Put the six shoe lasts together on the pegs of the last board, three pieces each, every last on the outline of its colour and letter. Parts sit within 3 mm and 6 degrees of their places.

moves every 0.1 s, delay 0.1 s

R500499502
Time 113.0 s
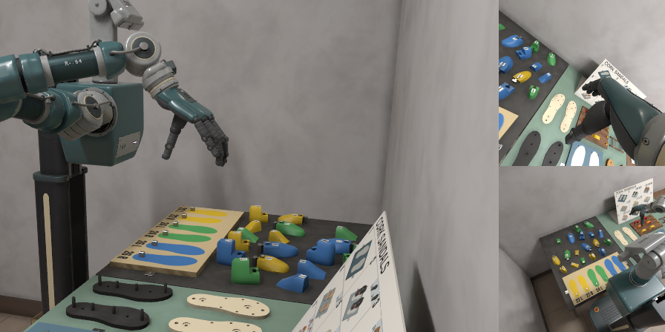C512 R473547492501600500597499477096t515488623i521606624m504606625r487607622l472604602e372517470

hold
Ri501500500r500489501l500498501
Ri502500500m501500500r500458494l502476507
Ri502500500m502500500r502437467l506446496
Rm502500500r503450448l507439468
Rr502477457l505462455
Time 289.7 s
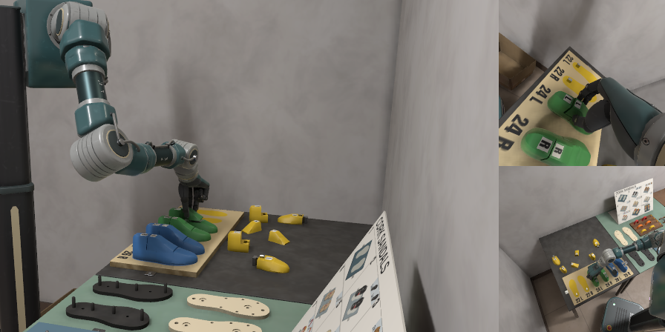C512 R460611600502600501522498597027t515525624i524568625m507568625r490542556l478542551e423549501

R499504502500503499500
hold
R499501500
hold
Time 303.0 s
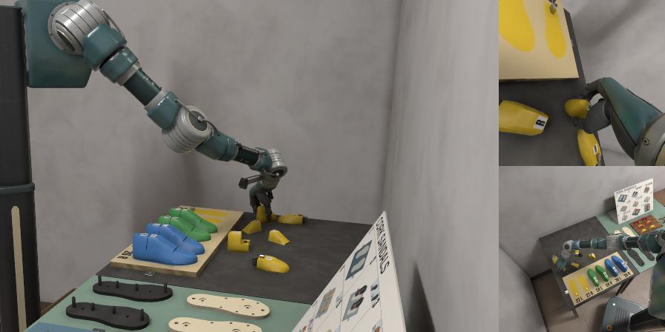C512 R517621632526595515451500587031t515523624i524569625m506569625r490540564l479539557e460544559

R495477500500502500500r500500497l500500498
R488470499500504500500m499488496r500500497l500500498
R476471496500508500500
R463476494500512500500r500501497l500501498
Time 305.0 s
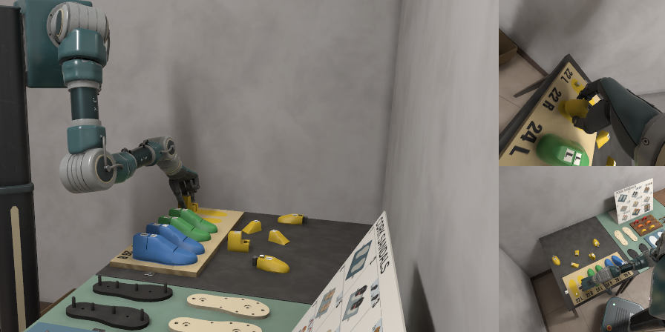C512 R455612621529595494523499597031t515523624i524569625m506569625r490542556l478542551e409565523

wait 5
R499500501
R500501502
R500503502
R499504501
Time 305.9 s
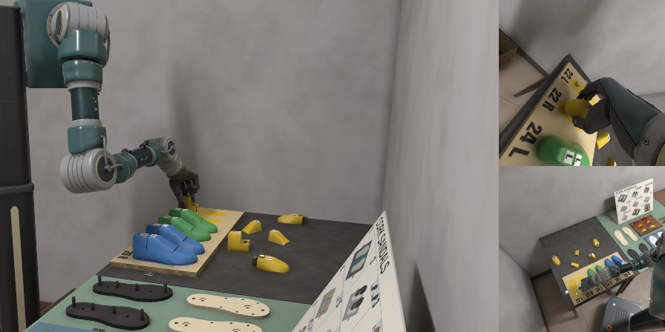C512 R456612622529595494523499597031t515523624i524569625m506569625r490542556l478542551e410565524

R499505500
R499506500
R499506500
R498506500
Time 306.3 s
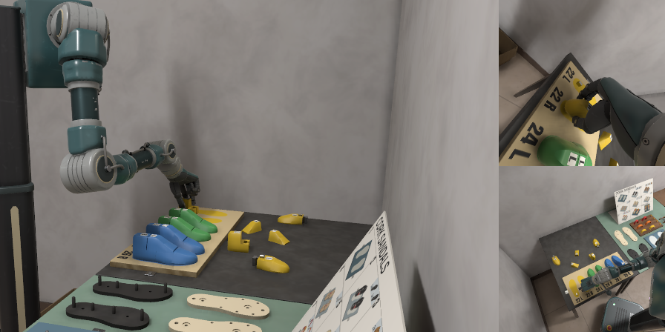C512 R456614622529595494523499597031t515523624i524569625m506569625r490542556l478542551e409565524

R499506500
R499506500
R499505501
R499504501
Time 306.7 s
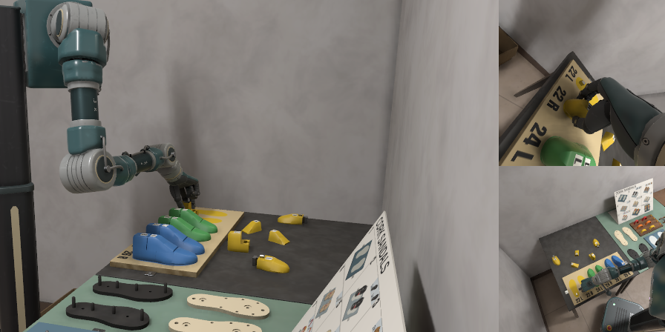C512 R456617622529595494523499597031t515523624i524569625m506569625r490542556l478542551e409565524

R499502500
R499501500
hold
hold
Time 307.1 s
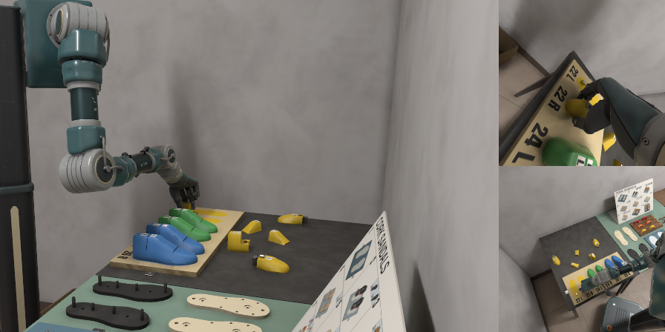C512 R456618622529595494523499597032t515522624i524569626m506570625r490542556l478542551e409565524

R499500500t502516496i499491498m500493498
Rt500503500i500498500m500499500
Rt500499500i500501500m500501500
R499498500t500499500i500501500m500501500
R499491500t500499500i500502500m500502500
R500481501t500498500i500502500m500502500
R500471501t500494500i500508500m500507500r500499502l500499502
R499465501t500490500i500511500m500511500r500499504
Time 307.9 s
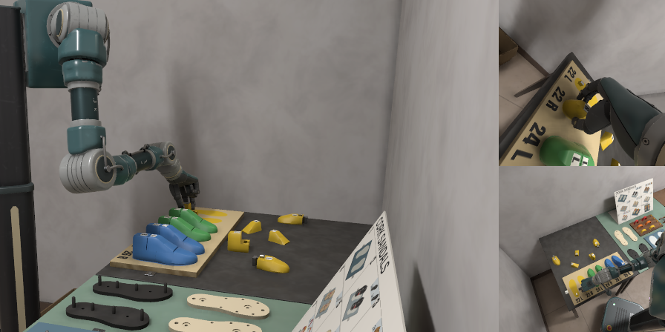C512 R456614622529595494523499597036t515520624i524571626m506572625r490542556l478542551e409565524

R499464500t500492500m500509500l501498505
R499467501r500499506l500499504
R499475501l500500503
R499482501r500499505l500500503
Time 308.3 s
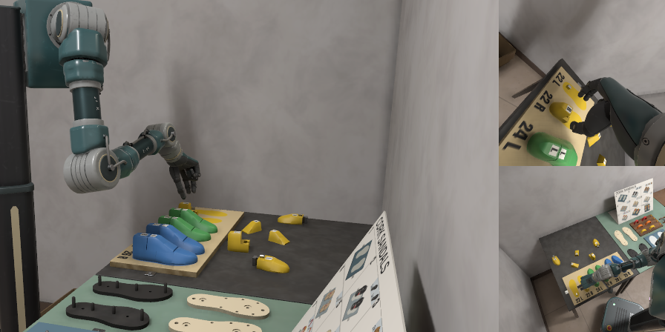C512 R456600622529595494523499597056t515511624i524582626m506582625r490541561l478540556e412564524

R499491500r500500502
Rr500500502
hold
hold
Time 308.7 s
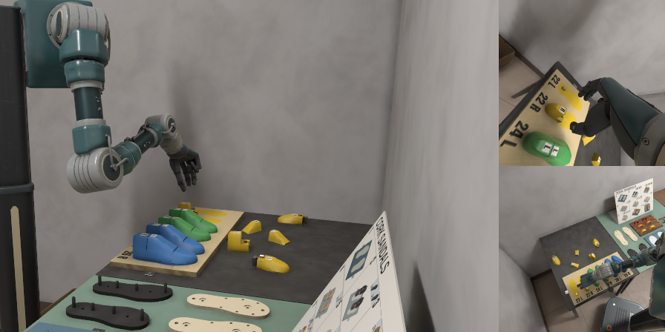C512 R456596622529595494523499597057t515511624i524582626m506582625r490540566l478540559e413564524

Rl501499501
hold
B501500506
B503500516
B505499529
B507499541
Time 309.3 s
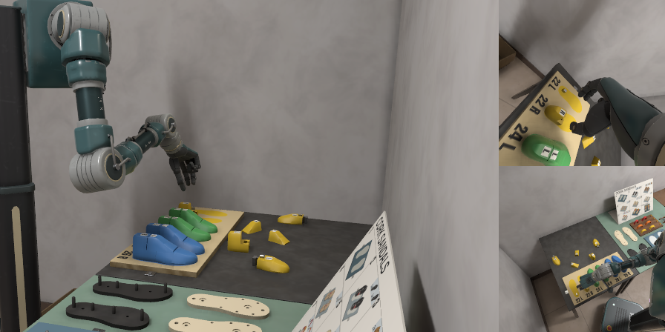C512 R455596625529595495521499598057t515511624i524582626m506582625r490540566l479539559e414564525

B508499552
B510499562
B511499569
B512499575
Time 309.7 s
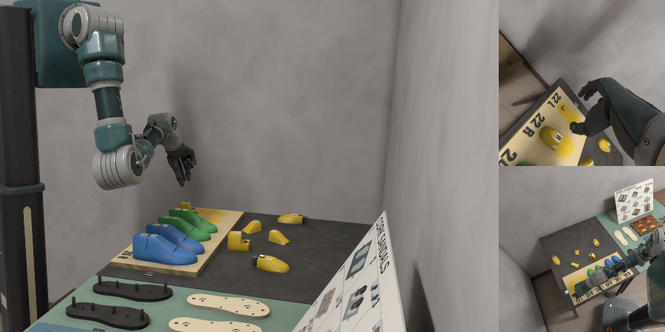C512 R450596639530595499505499600057t515511624i524582626m506582625r490540566l479539559e424564534

B513499580
B514499583
B514499583
B513499581
